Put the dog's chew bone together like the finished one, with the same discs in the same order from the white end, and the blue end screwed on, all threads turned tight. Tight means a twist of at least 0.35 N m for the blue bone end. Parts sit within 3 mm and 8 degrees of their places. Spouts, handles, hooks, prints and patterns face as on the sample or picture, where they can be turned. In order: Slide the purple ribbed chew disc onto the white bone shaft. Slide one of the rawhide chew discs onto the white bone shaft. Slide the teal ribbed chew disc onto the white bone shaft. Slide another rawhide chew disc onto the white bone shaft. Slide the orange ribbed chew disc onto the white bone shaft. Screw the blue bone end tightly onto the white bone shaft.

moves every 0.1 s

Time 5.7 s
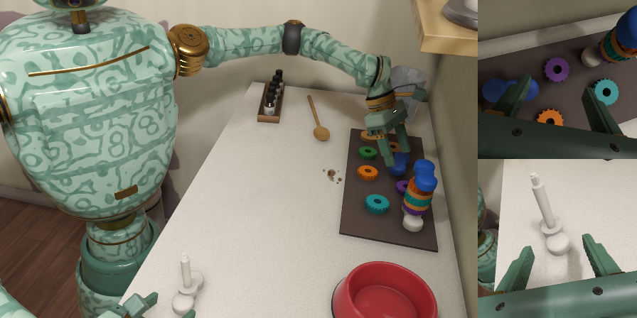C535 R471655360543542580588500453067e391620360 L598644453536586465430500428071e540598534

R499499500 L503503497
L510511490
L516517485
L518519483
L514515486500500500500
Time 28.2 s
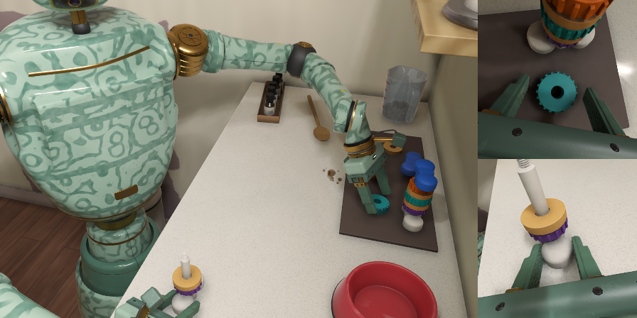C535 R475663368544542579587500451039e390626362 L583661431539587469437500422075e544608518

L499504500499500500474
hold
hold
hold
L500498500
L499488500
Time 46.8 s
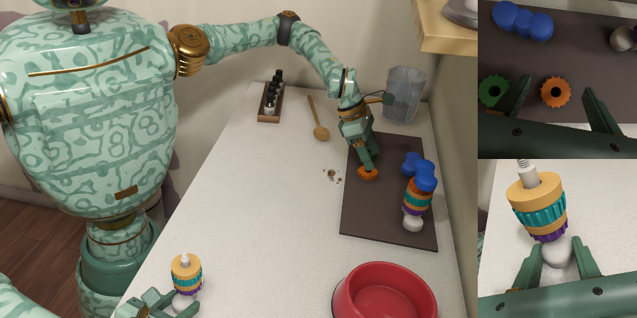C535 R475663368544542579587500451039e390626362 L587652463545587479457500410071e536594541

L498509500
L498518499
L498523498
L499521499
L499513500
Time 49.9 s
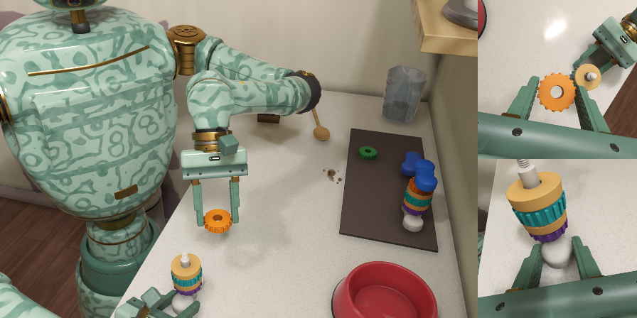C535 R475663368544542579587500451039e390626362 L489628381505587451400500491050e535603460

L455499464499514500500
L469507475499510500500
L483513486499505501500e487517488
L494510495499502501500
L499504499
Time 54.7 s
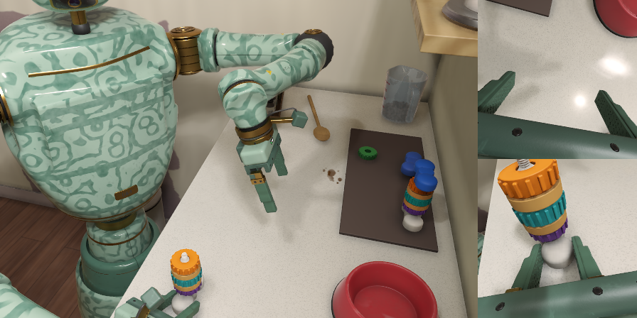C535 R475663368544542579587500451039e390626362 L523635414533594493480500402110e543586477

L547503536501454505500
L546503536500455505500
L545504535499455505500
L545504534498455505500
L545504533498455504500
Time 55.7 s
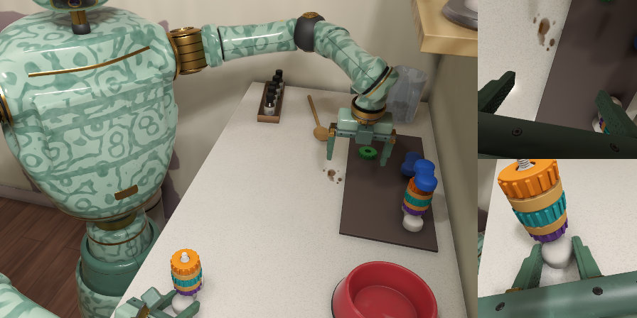C535 R475663368544542579587500451039e390626362 L572641448501599514599500487110e546585507

L546506529495456499500
L546507529495456498500
L546508529495456498500
L546508529495456497500
L547509529496456496500
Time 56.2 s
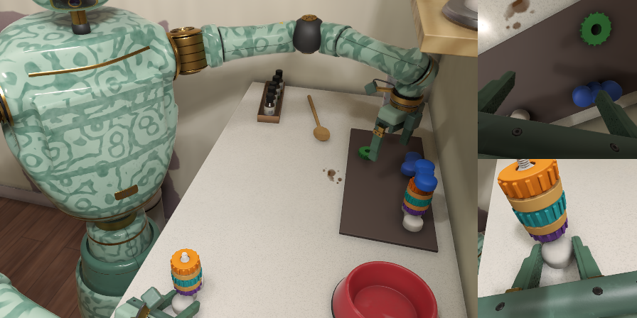C535 R475663368544542579587500451039e390626362 L596645463496600503577501564110e546588511

L540511525497463495500
L529515518498474496500
L516513509499485497500
L507506503
L501501500
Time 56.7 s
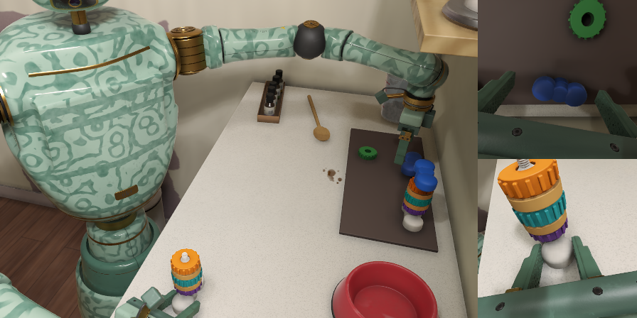C535 R475663368544542579587500451039e390626362 L607650470500600500550500586110e547591509

hold
hold
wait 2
L499499499
hold
hold
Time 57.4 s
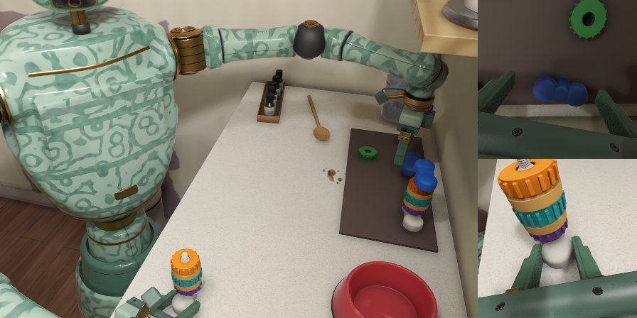C535 R475663368544542579587500451039e390626362 L607650470500600500551500586110e547591509

hold
L509504499500499500500
L518509499
L518517498
L513522499
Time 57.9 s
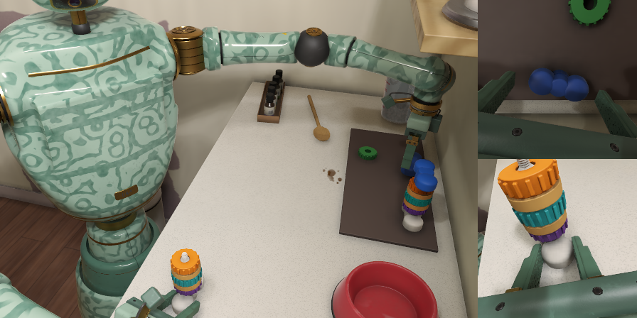C535 R475663368544542579587500451039e390626362 L613654469500600500550500586110e547594499

L507524500
L502521500
L500512501
L500504501500499500471
hold
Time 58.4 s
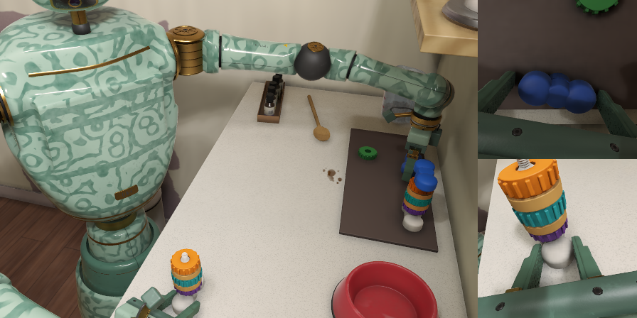C535 R475663368544542579587500451039e390626362 L614662469500600500550500587099e547599493

hold
hold
L499497500
L499487500
L497475498
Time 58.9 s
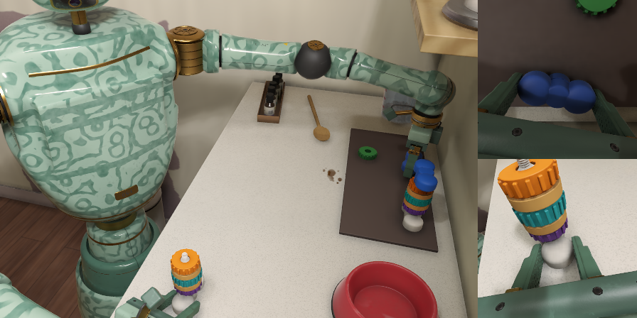C535 R475663368544542579587500451039e390626362 L614659469500600500550500587092e547598493

L486465490500499500500e500475525
L474461482500498500500e499473533
L461464475500496500500e498477532
L454469469500495500500e498482522
L450473465500495501500
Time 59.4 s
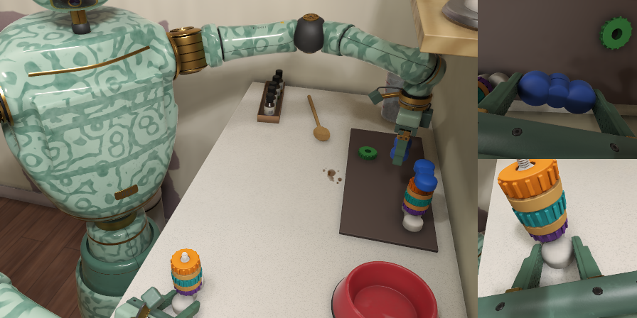C535 R475663368544542579587500451039e390626362 L597642457501600500545499590092e547586507

L448474464500495501500
L447477463500495501500
L447479463500495501500
L446482462500495501500
L446485462500495501500e498483481
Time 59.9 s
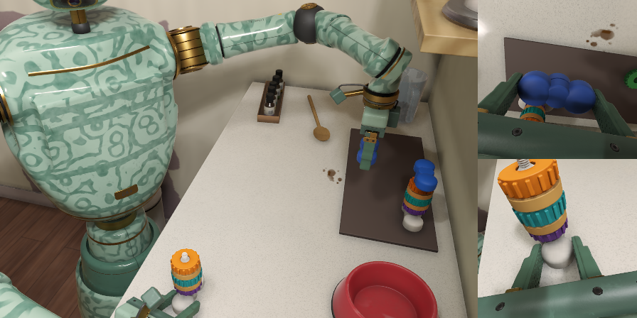C535 R475663368544542579587500451039e390626362 L570631437501600500536499593092e546580506

L446487461499495501500e497481477
L445488461499495501500
L445490461500495501500
L444492460500494501500
L444493460500494501500
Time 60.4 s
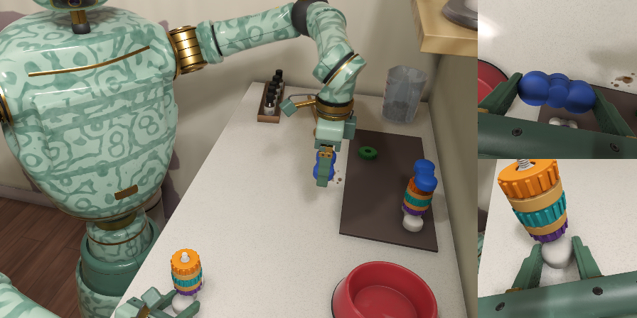C535 R475663368544542579587500451039e390626362 L541626417501600500527499596092e543570491

L444494460500495501500
L445494460499495501500
L444494461499495500500
L444493461499495500500
L444494461500495501500
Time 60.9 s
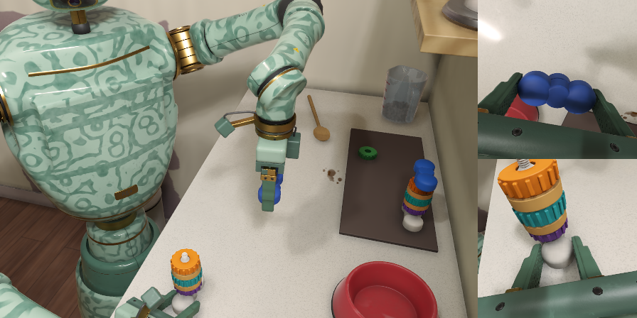C535 R475663368544542579587500451039e390626362 L513623397501600500518499598092e533562468

L445494460500494501500
L444494460499494500500
L444494461499495500500
L446494462499495501500
L455495468499496501500
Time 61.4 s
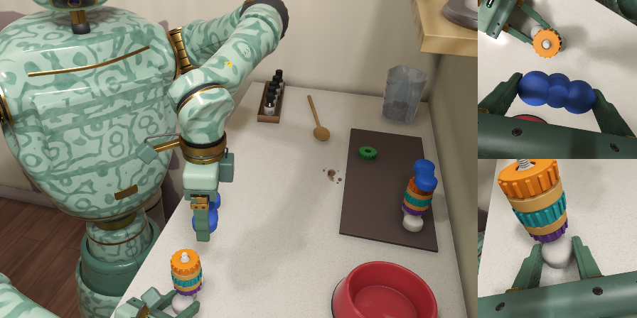C535 R475663368544542579587500451039e390626362 L485620377500600501508499600092e513559446

L466496476499497500500
L481498487
L492499495
hold
hold
L500499501
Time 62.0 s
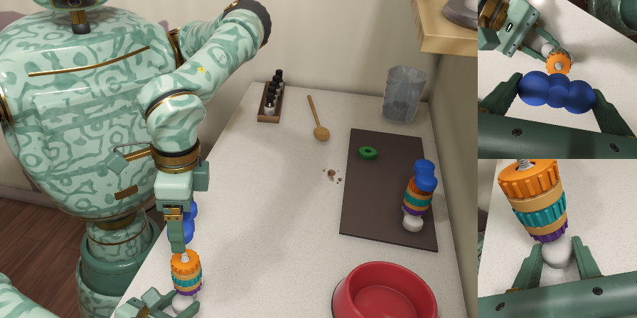C535 R475663368544542579587500451039e390626362 L478620373500600500506500600092e504560439

hold
L500503501
L498512501
L497522501
L497529502
L498529502
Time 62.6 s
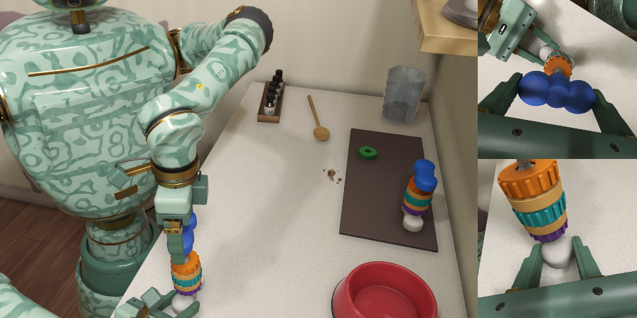C535 R475663368544542579587500451039e390626362 L478628373500600500506500600092e505563438

L499521501
L499512501
L499508501
L500506501
hold
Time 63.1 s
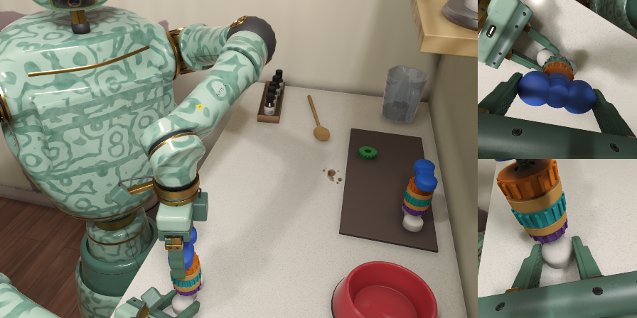C535 R475663368544542579587500451039e390626362 L477635373500600500506500600092e506567437

hold
hold
L500503501500524500500
L500503501500548500500
L500503501500559500500
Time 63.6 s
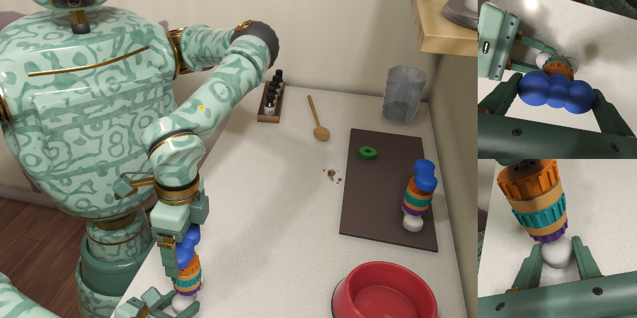C535 R475663368544542579587500451039e390626362 L477635373500600499528501596092e508570437

L500503501500560501500
L500503501500560501500
L500502501500560500500
L500502501500560500500
L500502501500560501500
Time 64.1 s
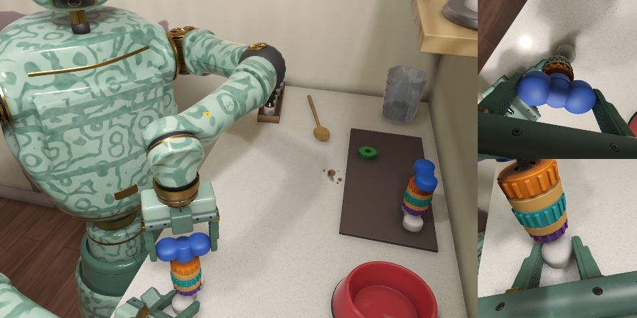C535 R475663368544542579587500451039e390626362 L477636373501600500599499510092e512580436

L500502501500560501500
L500502501500560501500
L500502501500560501500
L500502501500560501500
L500502501500560501500
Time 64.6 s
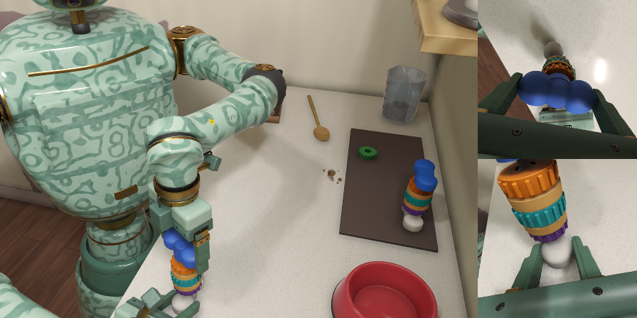C535 R475663368544542579587501451039e390626362 L477636373500600500556500417092e512590435

L500502501500560501500
L500502501500561500500
L501502501500561500500
L501502500500560501500
L501502500500560501500
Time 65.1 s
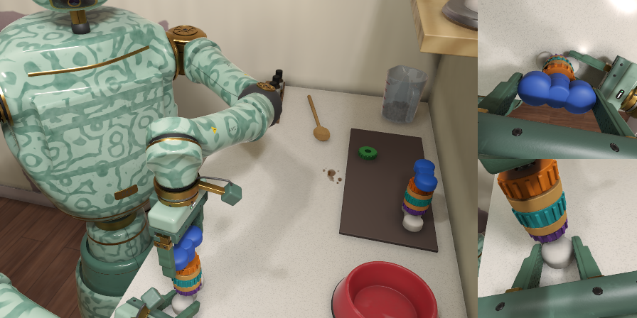C535 R475663368544542579587501451039e390626362 L477636373500600500452500412092e510599434

L500502500499560500500
L500502500499560500500e496513499
L500502500499560501500e499508501
L500502500499560501500e501503501
L500502500499560501500e501502501
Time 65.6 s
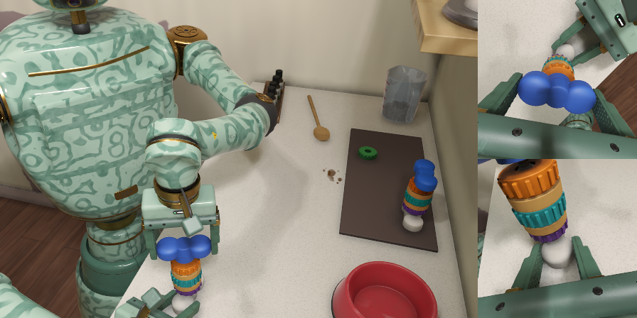C535 R475663368544542579587501451039e390626362 L477636373501600500400501501092e509603433

L499502500499556501500e501502501
L499502500499536501500
L499502500500515501500
L500502500
hold
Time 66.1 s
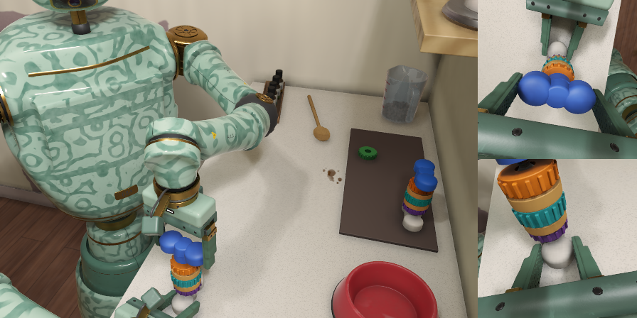C535 R475663368544542579587501451039e390626362 L477636373501600500415501552092e509604433

L500499500500500500500
hold
hold
hold
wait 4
L500499501500500500514
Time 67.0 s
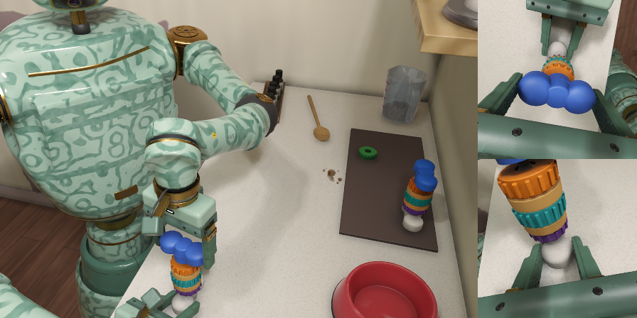C535 R475663368544542579587501451039e390626362 L477636373501600500415501552092e509604433

hold
hold
hold
hold
L499501501500484501500
L499502501500460501500
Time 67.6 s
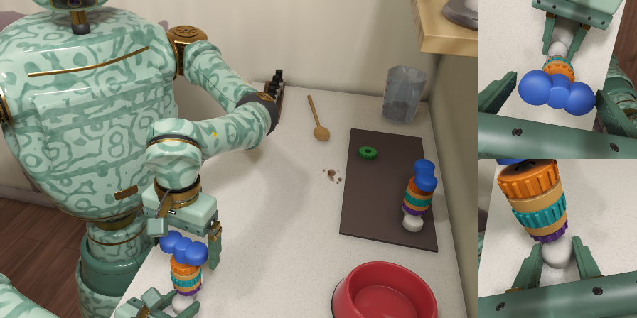C535 R475663368544542579587500451039e390626362 L477637373500600500407500538106e509603434

L500501501500444500500
L500499500501439499500
L499498500501439500500
L499498501500439500500
L500499501500439500500
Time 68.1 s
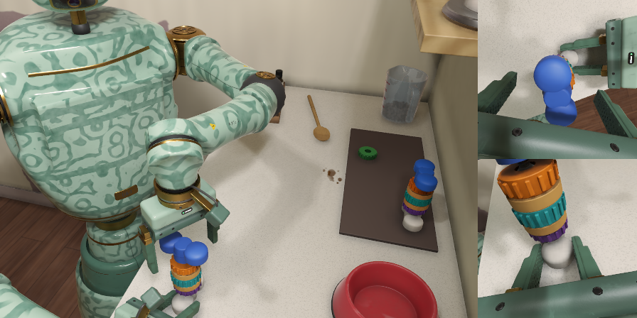C535 R475663368544542579587500451039e390626362 L477636373500600500424500435106e512593435

L500499501501439500500
L500498501501438500500
L500498501501438499500
L500498501500439499500
L499498500500439500500
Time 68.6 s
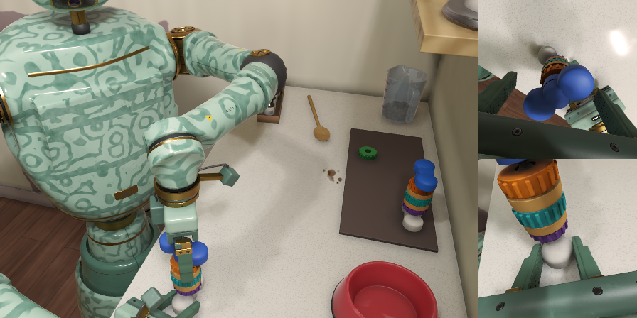C535 R475663368544542579587500451039e390626362 L478636373500600500526500404106e512582436

L499498501500439500500
L500499501501439500500
L500499501501454500500
L500499500500478500475
hold
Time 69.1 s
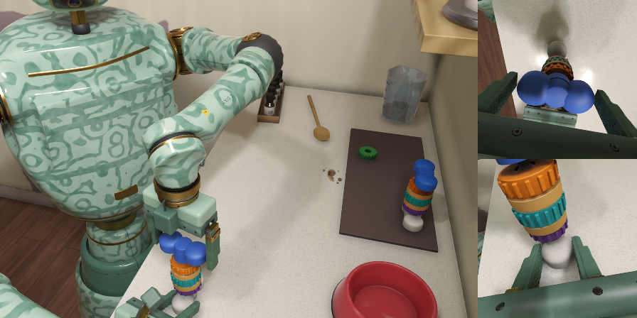C535 R475663368544542579587500451039e390626362 L477636373500600500585500448092e510574437

hold
hold
hold
L500499501500516500500
L500499501500540500500
L500500501499556500500
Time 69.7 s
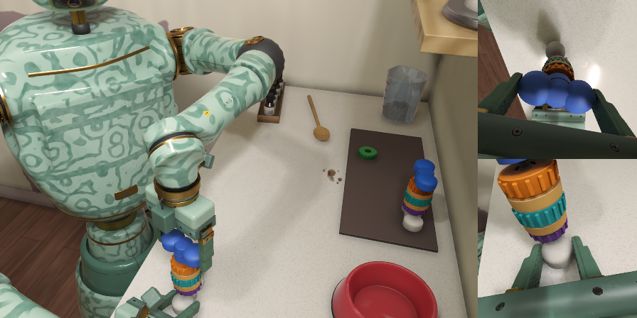C535 R475663368544542579587500451039e390626362 L477636373500600500569500427092e511577436

L500500501499561500500
L499500501500561500500
L499500500500561500500
L499500500500561501500
L500499501499561501500
